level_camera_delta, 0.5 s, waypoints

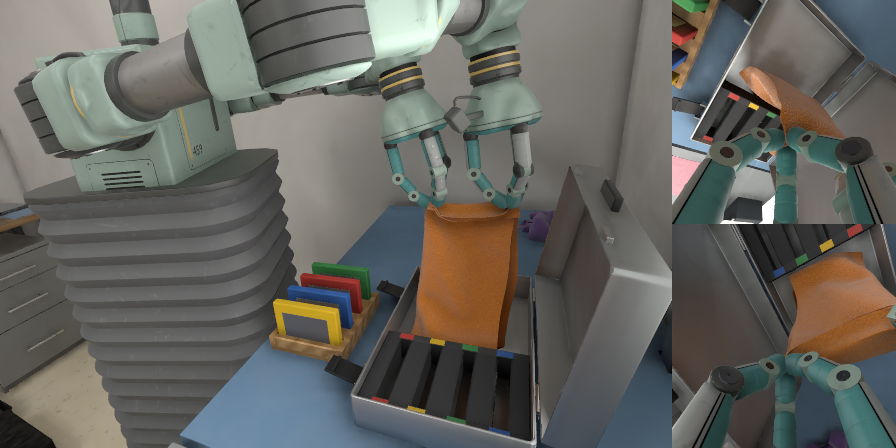R 214 173 490, 10 98 -14, -14 16 98, 1, tips 0 -5 147, 6 4 146, -11 8 146. L 121 175 534, 19 97 -17, 75 -3 66, 3, tips 0 11 146, 6 -4 147, -10 -3 147. Base. Camera 1204, -4 35 93, 99 11 0

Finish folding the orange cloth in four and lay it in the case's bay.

R529600587510500507499t500512493i486491491m513491493 L528600586510499508497t500489494i485509489m516507490 B500500500
